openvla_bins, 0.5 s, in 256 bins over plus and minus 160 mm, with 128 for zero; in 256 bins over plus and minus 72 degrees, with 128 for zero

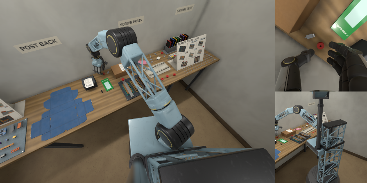R -397 -234 1006, -9 48 87, -36 80 -48, 43, tips 0 -34 175, 30 32 178, 0 32 178, -30 32 178. Base. Camera 804, 0 -53 -85

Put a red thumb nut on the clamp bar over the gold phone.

128 134 140 128 128 128 71 128 127 129 128 127 128 128 127 128 128 128 128 128 128 128
